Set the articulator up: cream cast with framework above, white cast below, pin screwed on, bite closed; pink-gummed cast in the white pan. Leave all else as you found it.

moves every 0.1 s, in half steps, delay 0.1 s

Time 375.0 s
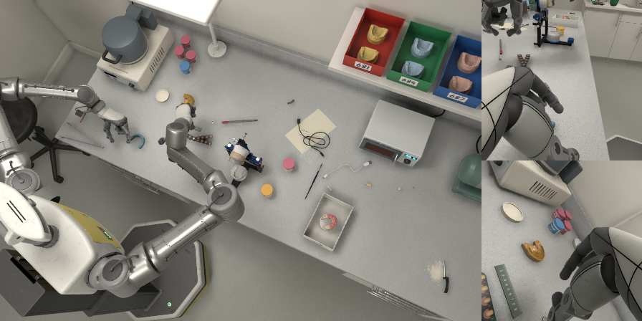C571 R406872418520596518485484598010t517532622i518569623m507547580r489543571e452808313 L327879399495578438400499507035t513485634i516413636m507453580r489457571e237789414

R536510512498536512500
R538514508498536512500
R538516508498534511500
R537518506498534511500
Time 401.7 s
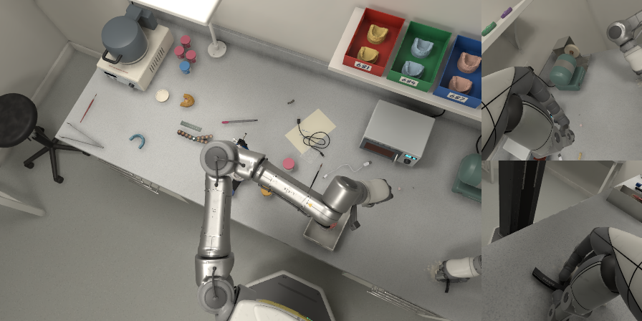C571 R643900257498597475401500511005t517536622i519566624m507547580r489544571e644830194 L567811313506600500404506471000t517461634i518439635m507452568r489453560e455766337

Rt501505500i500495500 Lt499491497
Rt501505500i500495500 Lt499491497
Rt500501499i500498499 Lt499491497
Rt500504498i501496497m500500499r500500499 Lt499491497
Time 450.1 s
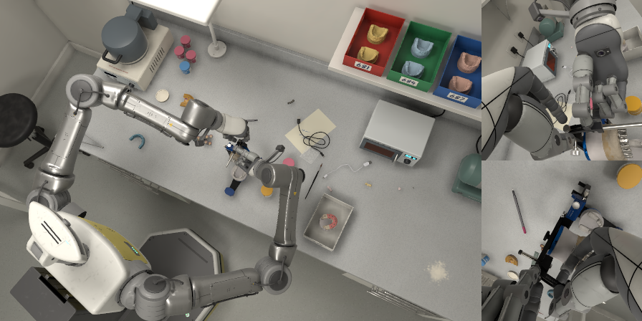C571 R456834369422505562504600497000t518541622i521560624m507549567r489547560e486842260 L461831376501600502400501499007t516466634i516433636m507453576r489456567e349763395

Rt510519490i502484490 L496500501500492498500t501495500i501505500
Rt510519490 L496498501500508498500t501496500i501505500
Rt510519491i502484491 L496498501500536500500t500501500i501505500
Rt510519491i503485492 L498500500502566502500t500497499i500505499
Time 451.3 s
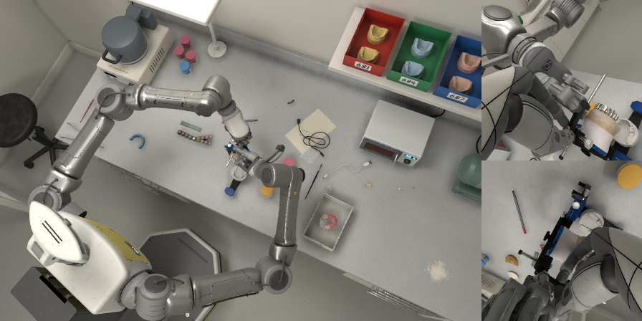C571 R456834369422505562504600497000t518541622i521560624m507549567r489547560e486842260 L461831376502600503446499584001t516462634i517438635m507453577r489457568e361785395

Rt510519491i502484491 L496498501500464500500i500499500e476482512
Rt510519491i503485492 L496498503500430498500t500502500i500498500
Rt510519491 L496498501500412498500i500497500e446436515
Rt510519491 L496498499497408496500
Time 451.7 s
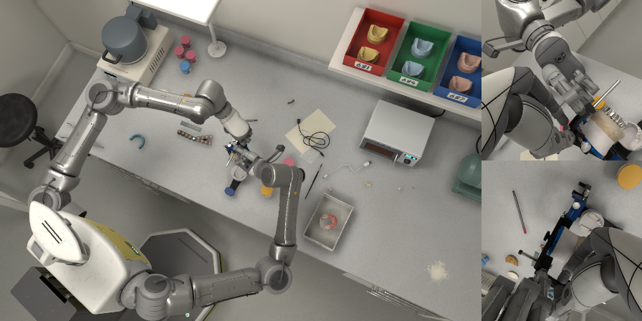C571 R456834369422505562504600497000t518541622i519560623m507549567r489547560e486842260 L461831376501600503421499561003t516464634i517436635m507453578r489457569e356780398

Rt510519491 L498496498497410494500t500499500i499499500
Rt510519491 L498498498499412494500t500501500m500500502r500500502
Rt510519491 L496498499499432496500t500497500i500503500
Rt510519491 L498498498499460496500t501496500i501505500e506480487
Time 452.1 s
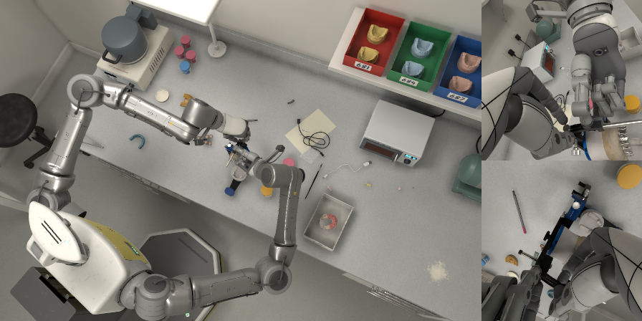C571 R456834369422505562504600497000t518541622i519560624m507549567r489547560e486842260 L461831376501600503400501502004t516464634i517435635m507453579r489457570e349764396

Rt510519491 L498498500500486498500
Rt510519491 L496498501502504500500t500499500i500505500
Rt510519491 L496498501502530500500t500497499i500504499
Rt510519491 L496500501500560502500t500492497i501509496m500500497r500500498
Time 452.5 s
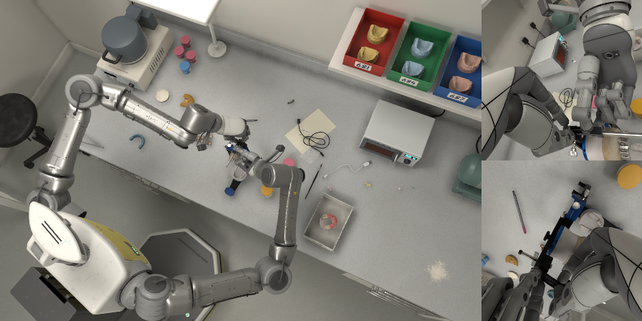C571 R456834369422505562504600497000t518541622i519560624m507549567r489547560e486842260 L461831376502600503400502495001t516462634i517438636m507453580r489457571e349761394

Rt510519491 L498500500501582504500t501487495i502514494r500500497e512580526
Rt510519491 L498500500503592504500t501487496m500500496r500500497
Rt510519491 L496500499500596502500t501487496m500500497r500500497
Rt510519491 L495498497498596502500t501488496i502513495m500500497r500500497
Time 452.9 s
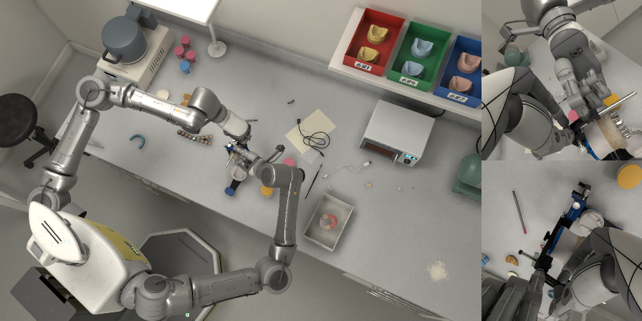C571 R456834369422505562504600497000t518541622i519560624m507549567r489547560e486842260 L461831376501600504414499552000t517461633i517439635m507453577r489457568e351774398

Rt510519491 L495498497498578502500t500494498i501507498m500500499r500500499
Rt510519491 L495500497498544502500t500500499i500501500m500500502r500500502
Rt510519491 Lt500501500i500499500
Rt510519491 L494498499500496500500
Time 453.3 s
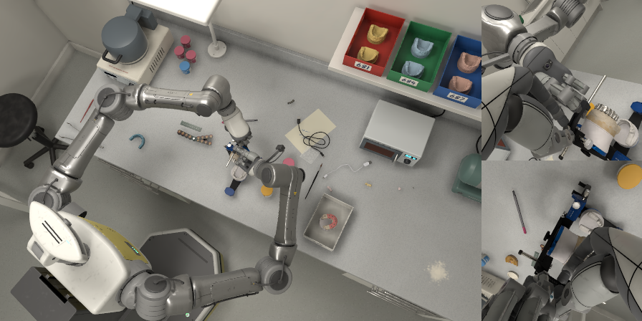C571 R456834369422505562504600497000t518541622i519560624m507549567r489547560e486842260 L461831376502600502446499584000t517462634i517439635m507453576r489457568e361785395

Rt510519491 L496498501500470500500t500501500i500499500e479484509
Rt510519491 L496498501500436498500i500499500
Rt510519491 L496498501500414498500i500498500
Rt510519491 L496498501499406496500e454424503
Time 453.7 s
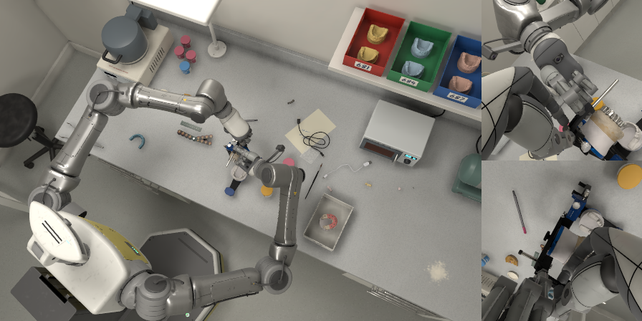C571 R456834369422505562504600497000t518541622i519560624m507549567r489547560e486842260 L461831376501600503422499563002t516463634i517437635m507452577r489456569e356781397

Rt510519491 L498496498499406494500t500499500
Rt510519491 L498496498499410494500
Rt510519491 L496498499497430494500t500499501i500503500m499501503r500500503
Rt510519491 L498498498499458496500t500498501i500504500
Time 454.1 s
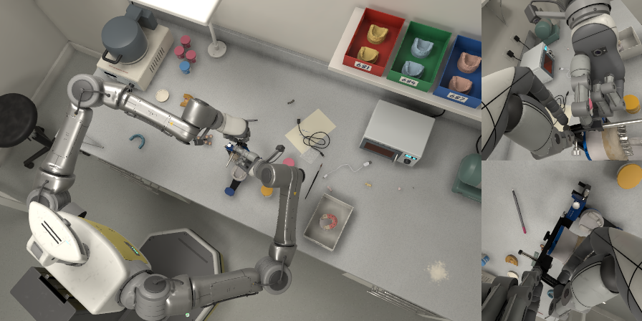C571 R456834369422505562504600497000t518541622i519560624m507549567r489547560e486842260 L461831376501600503400501503002t516463634i517436635m507452577r489457569e349764396

Rt510519491 Lt500497500i500504500r500500502
Rt510519491 L498498500500502500500t501495500i500499500
Rt510519491 L496500501500528500500t500496499i500504499
Rt510519491 L496500501500558502500t501491497i502509497m500500497r500500497
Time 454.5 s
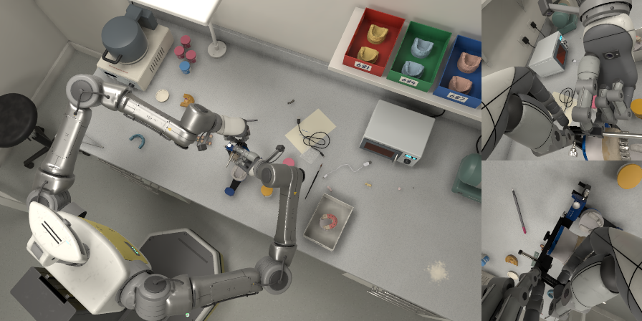C571 R456834369422505562504600497000t518541622i519560624m507549567r489547560e486842260 L461831376501600503400501494000t516462635i517437636m506453580r489457571e349762395

Rt510519491 L496500501502578502500t501486495i502515495
Rt510519491 L498500500502588502500t501487495i503515494m501500496r500500497
Rt510519491 L498498498500592502500t501486495i502515494m501500497r500500497
Rt510519491 L496498499501594504500t501487496m500500497r500500497e563578486
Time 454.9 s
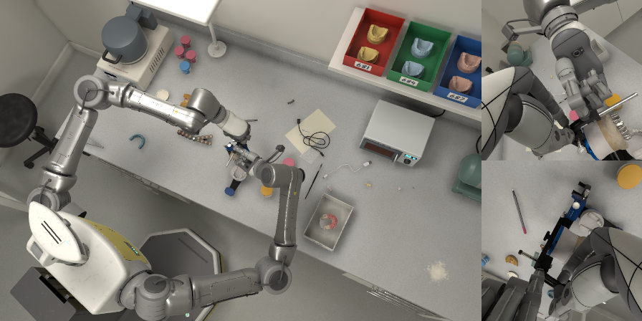C571 R456834369422505562504600497000t518541622i519560624m507549567r489547560e486842260 L461831376502600504413500549000t517460634i518439635m507453577r489457568e351772398

Rt510519491 L495498497500584502500t500492497i501508497m500500499r500500499
Rt510519491 L495498497498552502500t500499500i500501500m500500501r500500501
Rt510519491 Lt500500499i500499500m500500502r500500502
Rt510519491 L494498499500498502500t500500499i500499500
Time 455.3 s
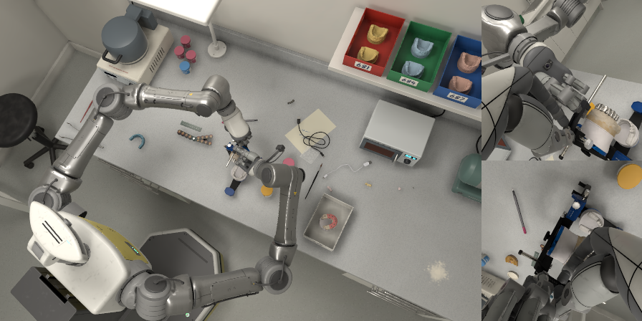C571 R456834369422505562504600497000t518541622i519560624m507549567r489547560e486842260 L461831376502600503446499584000t517462634i517438635m507453576r489457567e361784395

Rt510519491 L496498499500478500500t500500499i500499500
Rt510519491 L498498500500444498500t500501500i500499500e462468518
Rt510519491 L496498503500418498500t500502501i500497500
Rt510519491 L494498501499408496500e452418504
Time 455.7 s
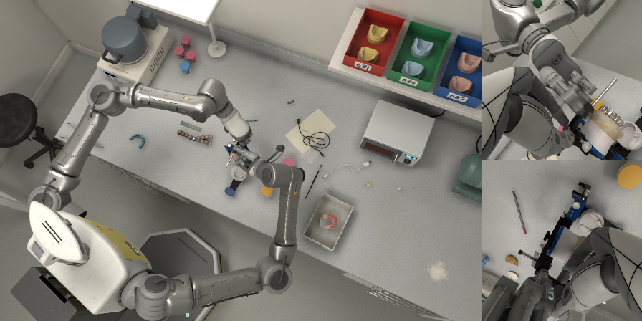C571 R456834369422505562504600497000t518541622i519560624m507549567r489547560e486842260 L461831376501600503425499566002t516463634i517437636m507453577r489456568e357780397

Rt510519491 L496498499499408496500t500501500
Rt510519491 L497496496499412494500r500500501
Rt510519491 L497498496499422494500t501497500i500502500m500500503r500500503
Rt510519491 L496498499499448496500t501496500i500504500r500500503
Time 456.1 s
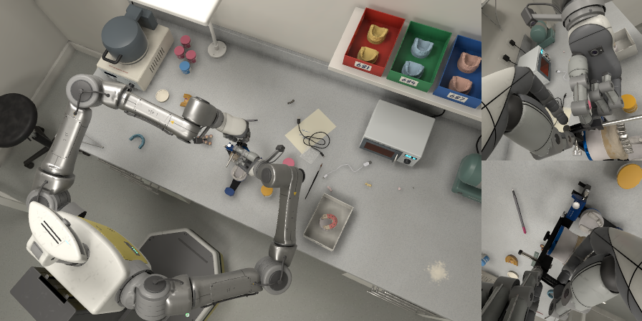C571 R456834369422505562504600497000t518541622i519560624m507549567r489547560e486842260 L461831376501600503400501507004t516464634i517435635m507453577r489457568e350762394

Rt510519491 L498500500500476498500i500504500
Rt510519491 L498500502500498498500t500496500i500505500
Rt510519491 L496500501500518500500t500497499i500503499
Rt510519491 L496498501502548502500t501491497i502508497m500500498r500500498
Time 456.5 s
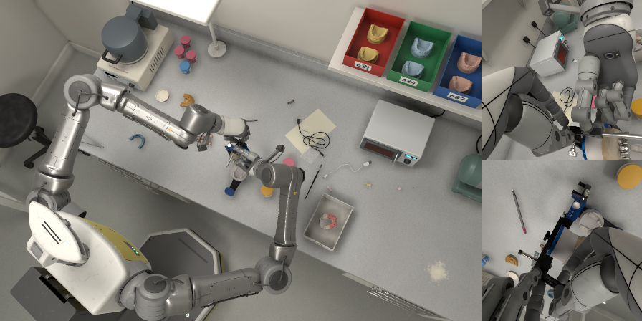C571 R456834369422505562504600497000t518541622i519560624m507549567r489547560e486842260 L461831376502600503400502493000t516462635i517438636m507453580r489456571e350758392

Rt509519491 L498500500502572502500t501487495i502513494m500500496r500500497e504566528
Rt509519491 L498500500500584502500t501487496i502513495r500500497
Rt509519491 L496500501501588504500t501486495m500500497r500500497
Rt509519491 L496498499501592504500t501486496m500500497r500500497
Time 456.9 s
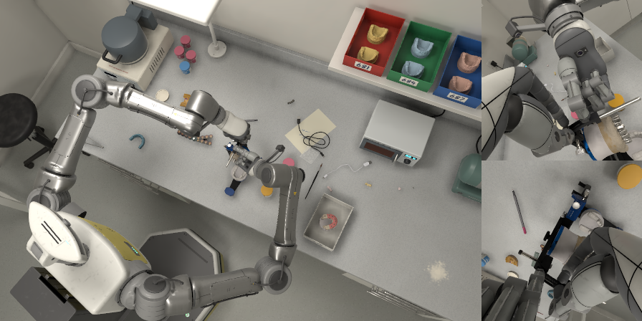C571 R456834369422505562504600497000t518541622i519560624m507549567r489547560e486842260 L461831376501600503410500543000t517460634i517439635m507453576r489456568e350769397

Rt509519491 L495498497500592502500t501487496m500500497r500500497
Rt509519491 L495500497498562500500t501487496m500500497r500500497
Rt509519491 L496500499498526500500t501487495i502513495m500500497r500499497
Rt509519491 Lt501487496i502512496m500500497r500499497
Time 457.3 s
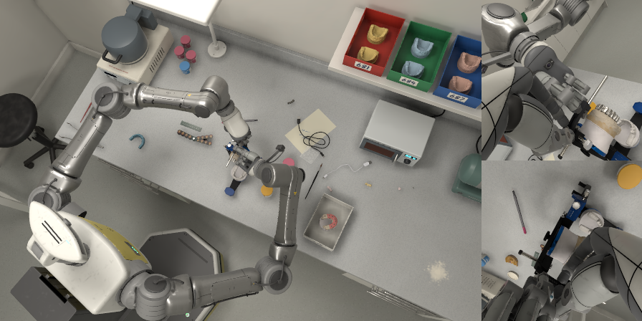C571 R456834369422505562504600497000t518541622i519560624m507549567r489547560e486842260 L460831376503600503443499582000t517460634i517439635m507453573r489456564e360783396

Rt509519491 L496498499500500502500t501489496i502510496m500500497r500499497
Rt509519491 Lt500493498i501506498m500500497r500499498
Rt509519491 L498500500t500496499i501504499
Rt509519491 L498500500500504500500t500498500i500501500m500500501r500500501
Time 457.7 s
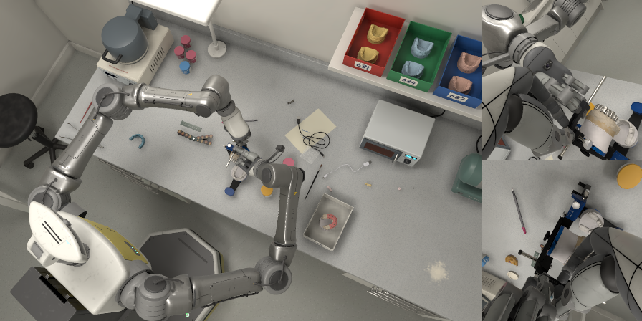C571 R456834369422505562504600497000t518541622i519560624m507549567r489547560e486842260 L460831376502600503444499583000t517461634i518439635m507452569r489455561e361783395

Rt509519491 L498500498500506500500t500499500i499500500
Rt509519491 L498500498500500500500t500500499
Rt509519491 L496500501500488500500t500500499i500499499
Rt509519491 L496498501500456498500i500499500e466472516
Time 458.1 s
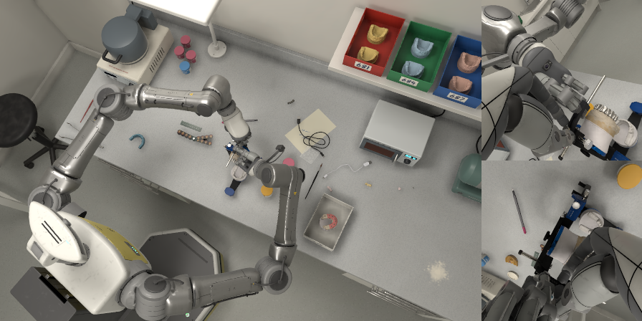C571 R456834369422505562504600497000t518541622i519560624m507549567r489547560e486842260 L460831376501600503445499583001t516462634i517438635m507452571r489455562e362784395

Rt509519491 L496498501500424498500t500502500i500497500
Rt509519491 L496498501499410496500
Rt509519491 L498498500499410496500
Rt509519491 L498498498499412494500m500500501r500501501
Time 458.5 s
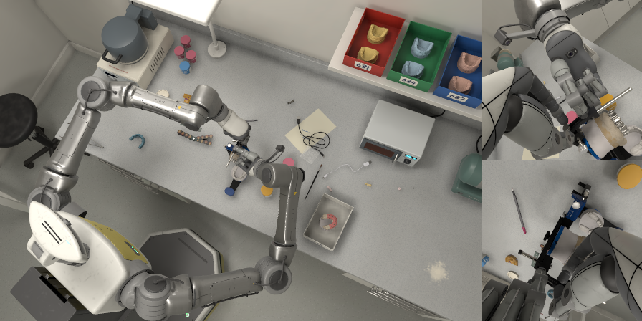C571 R456834369422505562504600497000t518541622i519560624m507549567r489547560e486842260 L461831376501600503410499543004t516464634i517435635m507452571r489455562e352774398

Rt509519491 L495498497497414494500m499501509r500501509e497422468
Rt509519491 L495496497497438496500t501496500i500503500r500501509
Rt509519491 L498498498499466496500i500504500
Rt509519491i503485491 L496500503502490498500i500504500
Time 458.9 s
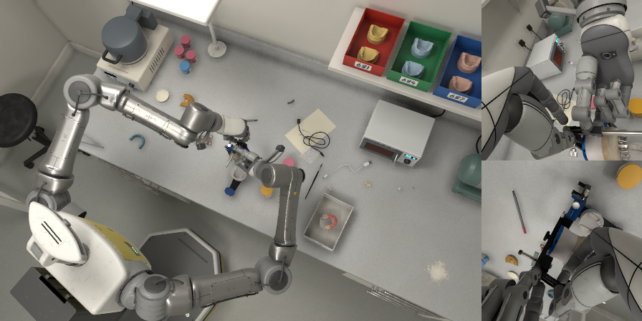C571 R456834369422505562504600497000t518541622i519560624m507549567r489547560e486842260 L461831376501600502400501493002t516463634i517436635m506454579r489456570e350758392

Rt509519491 L496498503502508500500t500501500i500504500
Rt509519491 L496500501500536502500t500498499i500503499
Rt509519491 L498500498500564502500t500493498i501508497m500500498r500500497e502556526
Rt509519491 L496500501502580502500t501492498m500500496
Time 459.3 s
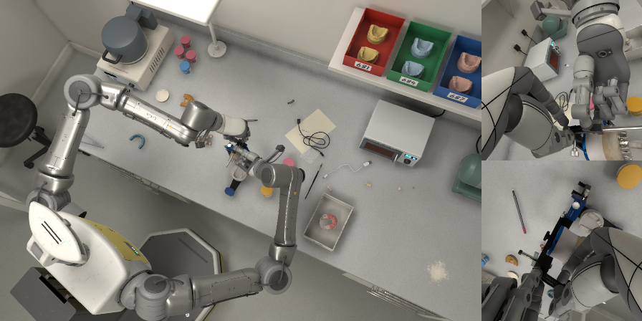C571 R456834369422505562504600497000t518541622i520560623m507549567r489547560e486842260 L461831376501600503400501508000t517462634i517438636m506453580r489456571e350759393

Rt509519491 L496500503502586502500t501490497i502508497r500500497
Rt510519491 L496498499501592504500t501489496i502510496m500500497r500500497
Rt510519491 L496498499499596504500t501488496i502512495m500500497r500500497
Rt510519491 L495500497498578502500t500495499i500506498m500500499r500500499
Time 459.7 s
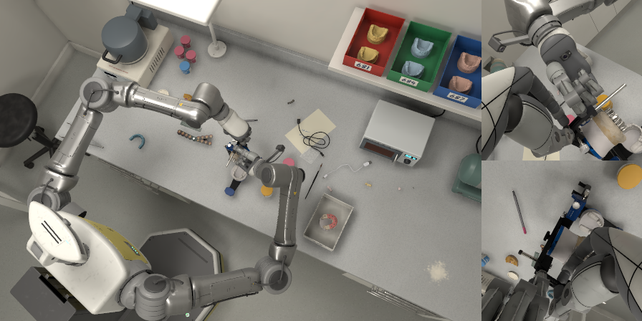C571 R456834369422505562504600497000t518541622i520560623m507549567r489547560e486842260 L461831376501600504425499566000t517460633i518439635m506453576r489456567e354776398

Rt510519491 L495500497498544500500t500501500i499500500m500500501r500500502
Rt510519491 Lt500501500i500499500
Rt510519491 L496498499500498502500t500501500i500499500
Rt510519491 L498498500500470500500t500501500i500499500
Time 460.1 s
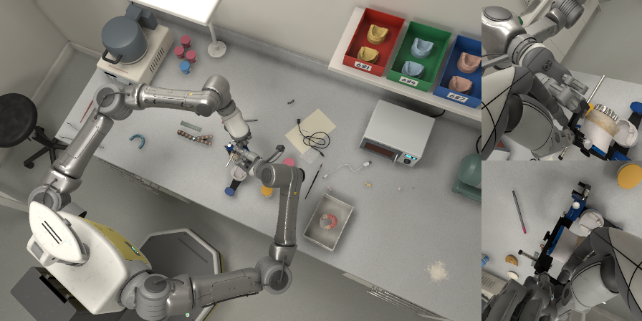C571 R456834369422505562504600497000t518541622i520560623m507549567r489547560e486842260 L460831376502600502445499584001t516462634i517438635m507453576r489456568e361784395

Rt510519491 L498498500500436498500t500501500i500498500e454462519
Rt510519491 L496500501500414498500t500501500
Rt510519491 L496498501499408496500
Rt510519491 L496496499499410494500e471408482
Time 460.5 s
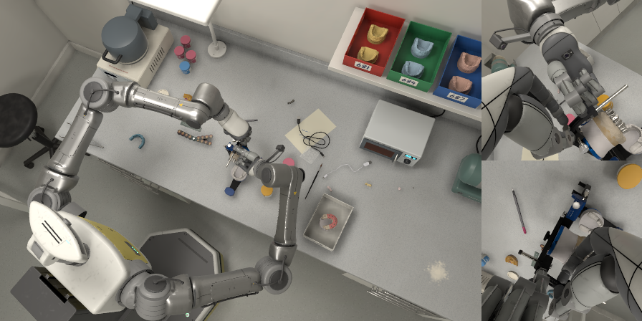C571 R456834369422505562504600497000t518541622i520560623m507549567r489547560e486842260 L461831376500600503413499549003t516463634i517436635m507453576r489456568e353776398

Rt510519491 L496498499497412494500i499499500m500500501
Rt510519491 L496498499497428496500t500498501i499501501m500500504r500500503
Rt510519491 L498498498499456496500t501496501i500503501
Rt510519491 L498498500502482498500i501504500
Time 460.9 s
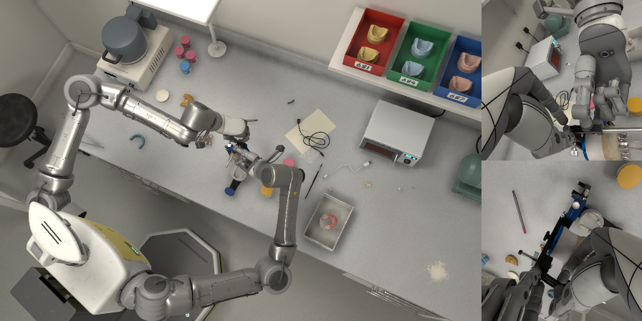C571 R456834369422505562504600497000t518541622i520560623m507549567r489547560e486842260 L460831376501600502400501495002t516463634i517436636m507453579r489456570e350759393

Rt510519491 L498500500502500500500t501496500i501507500
Rt510519491 L496500501500522500500t501495499i501505499
Rt510519491 L496500499500552502500t501490496i501510496m500500498r500500498
Rt510519491 L496500501502574502500t502485494i503515493m500500496r500500497e507574531
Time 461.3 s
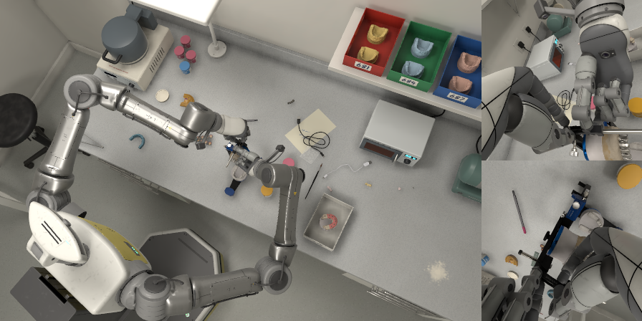C571 R456834369422505562504600497000t518541622i520560623m507549567r489547560e486842260 L460831376502600503400502502000t517461635i517438637m507453580r489456571e349759393

Rt510519491 L498500500502586502500t502485494i503516493r500500497
Rt510519491 L496500503500590502500t501484495i502514495m500500497r500500497
Rt510519491 L496498499501594504500t501485495m500500497r500500497
Rt510519491 L495498497501588504500t501490497i501510497r500500498
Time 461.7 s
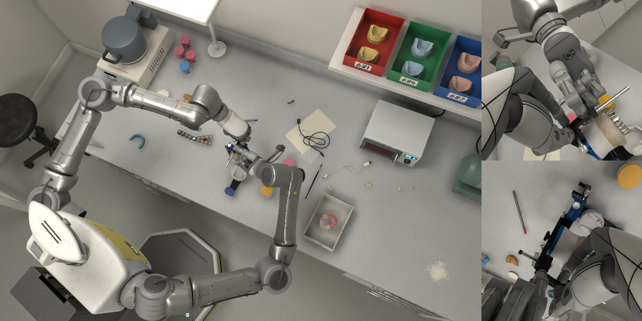C571 R456834369422505562504600497000t518541622i520560623m507549567r489547560e486842260 L460831376502600503420499560000t517460634i517439636m507453576r489456567e352775398

Rt510519491 L497498496498558502500t500497499i501504499m500500501r500500501
Rt510519491 L498500498498526502500t500501500i501500500r500500502
Rt510520491 L496498499500502502500
Rt510519491 L496500499500482500500t500501500i501499500e488488504
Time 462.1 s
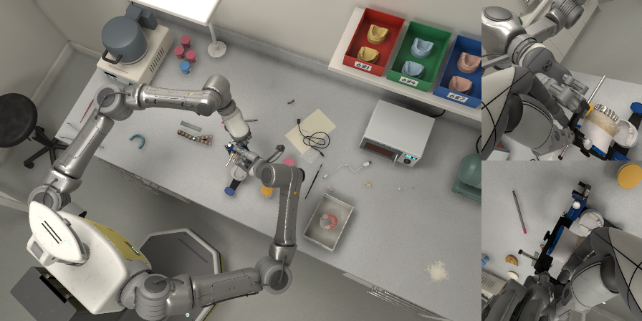C571 R456834369422505562504600497000t518541622i520560623m507549567r489547560e486842260 L460831376502600502446499584000t516462634i518438636m507453576r489456568e361784395

Rt510519491 L496500501500450498500
Rt510519491 L496498503500420498500t500502499i500496499
Rt510519491 L496498501500408498500t500503499
Rt510519491 L498496498499408496500t500502499i500496499e468410487
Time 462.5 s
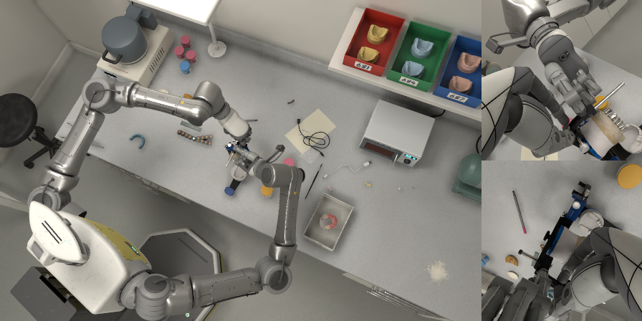C571 R456834369422505562504600497000t518541622i520560623m507549567r489547560e486842260 L460831376501600503416499555003t516463634i518436635m507453576r489456568e354778398

Rt510519491 L498498498499412494500t500501500i500498500r500500501
Rt510519491 L495498497499418494500t500500501i498500501m500500504r500500503
Rt510519491 L496498499499444496500t500497501i498502501
Rt510519491 L498498500500472498500i499504500
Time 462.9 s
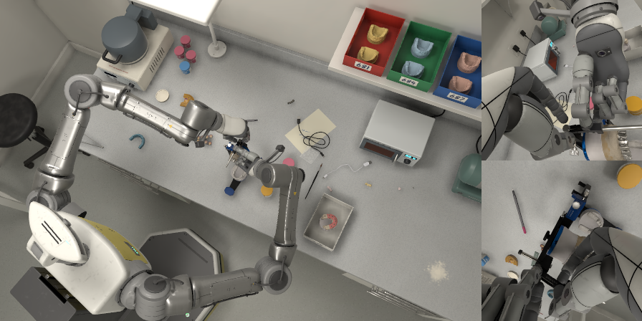C571 R456834369422505562504600497000t518541622i520560623m507549567r489547560e486842260 L460831376501600503400501497006t516465634i517433636m507453578r489456570e349760393

Rt510519491 L498498500500494498500t501495500i501507500m500500501
Rt510519491 L498498500500512500500t501495500i501506500
Rt510519491 L496498499502542502500t500500499i501506500
Rt510519491 L498500498502568502500t501495498i501506497m500500499e502560526
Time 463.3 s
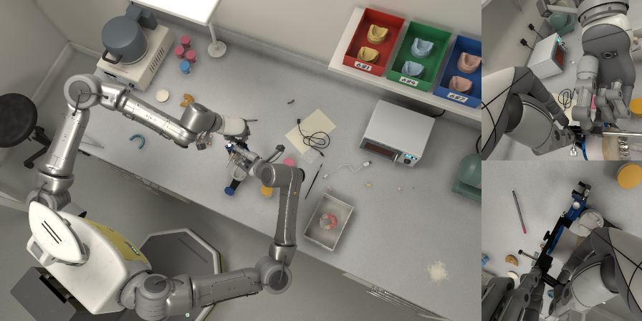C571 R456834369422505562504600497000t518541622i520560623m507549567r489547560e486842260 L461831376501600503400501498000t516462635i517438637m507453580r489456571e350759393

Rt510519491 L496500501502582502500t501490496i502511495m500500497r500500497
Rt510519491 L496500503501588504500t501484495i502514494m500500496
Rt510519491 L496498499501592504500t501486496r500500497
Rt510519491 L495498497500594502500t501487496m500500497r500500497
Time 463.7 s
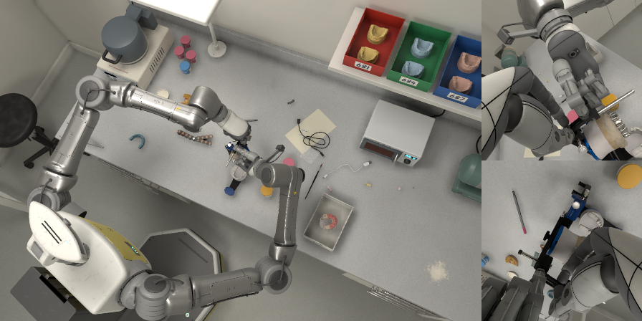C571 R456834369422505562504600497000t518541622i520560623m507549567r489547560e486842260 L461831376501600504416499555000t517460634i517438636m507453577r489456568e352773398

Rt510519491 L495500497498568502500t501488496m500500497r500500497
Rt510519491 L498500498498532502500t501488496m500500497r500500497
Rt510519491 Lt501487496m500500497r500499497
Rt510519491 Lt500493498i501507497m500500497r500499497
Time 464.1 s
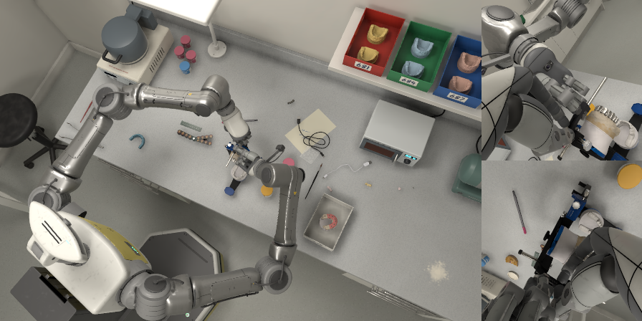C571 R456834369422505562504600497000t518541622i520560623m507549567r489547560e486842260 L460831376502600502444499583000t517460634i517440635m507452574r489456565e361784395

Rt510519491 L498502500t500494498i501505498m500500497
Rt510519491 Lt500495498m500500499r500499500
Rt510519491 L498502500502502500500t500497499i500502499r500500501
Rt510519491 L498500500502506500500t500499500i500501500m500500501
Rt510519491 L498500502502500500500t500499500i500499500m500500501
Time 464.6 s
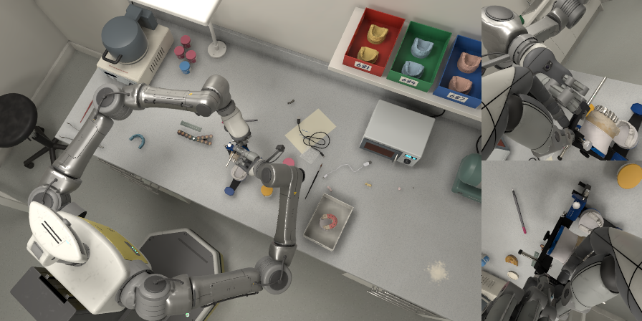C571 R456834369422505562504600497000t518541622i520560623m507549567r489547560e486842260 L460831376502600502445499584000t517461634i518440635m507452571r489455563e361784395

Rt510519491 L498500502500490500500t500500499
Rt510520491 L498500500500464500500t500500499i500499500e476482512
Rt510520491 L498500500500430498500t500501500i500499500
Rt510520491 L496498501500412498500t499502500i499497500e445430513
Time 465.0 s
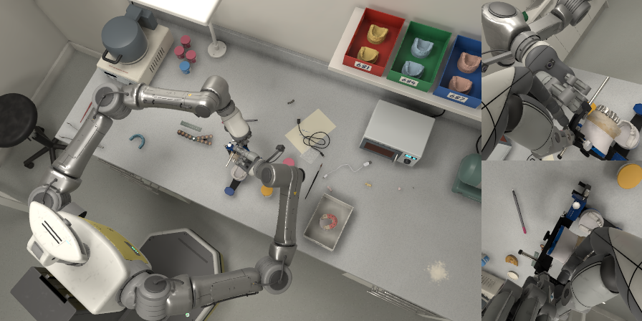C571 R456834369422505562504600497000t518541622i520560623m507549567r489547560e486842260 L461831376501600502437499578001t516463634i517438635m507452572r489455564e359782396

Rt510520490 L496498501499408496500i499497500
Rt510519491 L496498499499410496500
Rt510519491 L495498497499414496500m500501504r500501503
Rt510519491 L498498498499432496500t500497500i500503500m500501508r500502508
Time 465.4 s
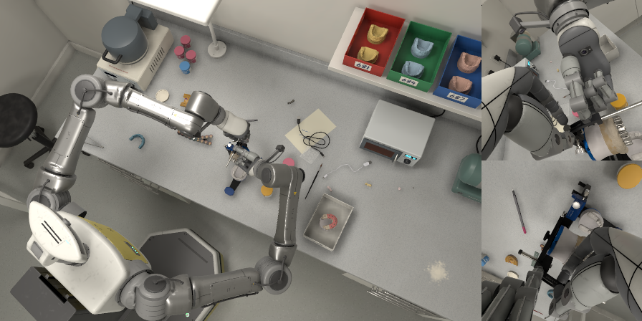C571 R456834369422505562504600497000t518541622i520560623m507549567r489547560e486842260 L461831376501600503403500523004t516464634i517436635m507452572r489455564e350765396

Rt510519491 L498498498499460496500i501504500
Rt510519491 Lt501496500r500500505
Rt510519491i503485492 L496498503502504498500t500501500i501505500
Rt510519491 L496498501502530500500t500497499i500504498
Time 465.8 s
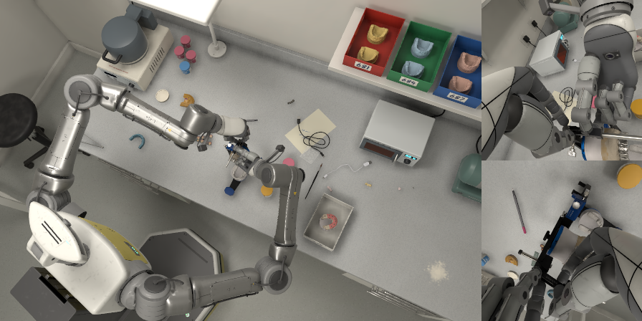C571 R456834369422505562504600497000t518541622i520560623m507549567r489547560e486842260 L461831376501600502400502490001t516462634i517438636m507453580r489457571e350759393

Rt510519490 L498498498500558502500t500492498i501509497m500500497r500500497e501542520
Rt510519490 L498500500501578504500t501487496i502514494e509582531
Rt510519491 L496500501503586504500t501488496i502513495m500500496r500500497
Rt510519491 L496500501500592502500t501487496i502513495m500500497r500500497
